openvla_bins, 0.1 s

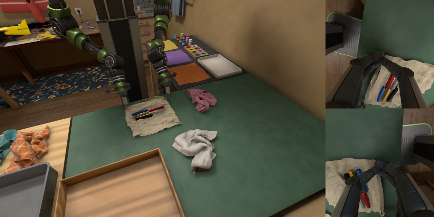R -207 -22 839, 4 72 69, -33 -65 69, 0, tips 0 -6 144, 12 -2 144, -12 2 147. L 13 -80 885, 4 72 69, 51 58 -63, 0, tips 0 6 145, 12 -2 147, -12 -3 147. Base. Camera 600, -4 -71 -70

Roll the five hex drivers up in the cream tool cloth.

129 128 120 126 129 127 1 128 128 128 128 128 128 128 128 128 129 128 121 126 129 128 0 128 128 128 128 128 128 128 128 128 128 128 128
